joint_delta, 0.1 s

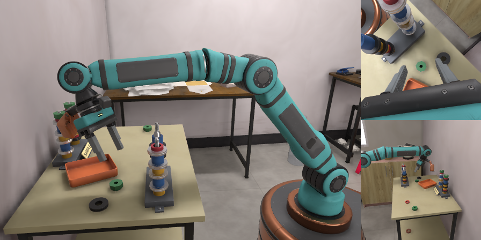R joints -16 35 57 17 106 44, 872 305 132, -39 18 -90, 43 90 0, 66. Camera 668 1002 489, 1 -94 -35, -100 0 -1

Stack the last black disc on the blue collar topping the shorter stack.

R472553444491513461500
